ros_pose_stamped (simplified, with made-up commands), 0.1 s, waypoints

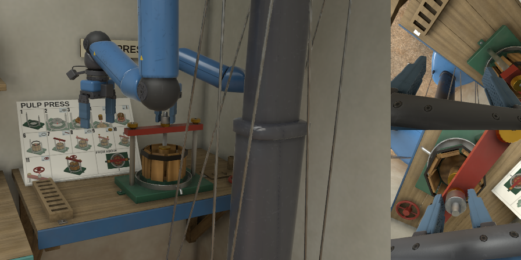R 388 4 984, 0 0 -100, 74 67 0, 40. L 347 252 1003, 0 0 -100, 46 -89 0, 94. Base. Camera -804 650 1270, 82 -53 -23, -53 -85 5
right_pose: {position: {x: 0.3882, y: 0.0038, z: 0.9843}, orientation: {x: 0.406, y: 0.914, z: -0.002, w: 0.000}}
right_gripper: {position: 0.0399}
left_pose: {position: {x: 0.3466, y: 0.2518, z: 1.0034}, orientation: {x: -0.971, y: -0.239, z: 0.000, w: 0.002}}
left_gripper: {position: 0.0940}
base: {forward: 0.0000, left: 0.0000, turn_left: 0.000}

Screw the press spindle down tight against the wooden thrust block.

right_pose: {position: {x: 0.3882, y: 0.0035, z: 0.9853}, orientation: {x: 0.173, y: 0.985, z: -0.002, w: 0.000}}
left_pose: {position: {x: 0.3462, y: 0.2512, z: 1.0027}, orientation: {x: -0.971, y: -0.239, z: 0.001, w: 0.002}}
base: {forward: -0.0004, left: 0.0001, turn_left: 0.000}
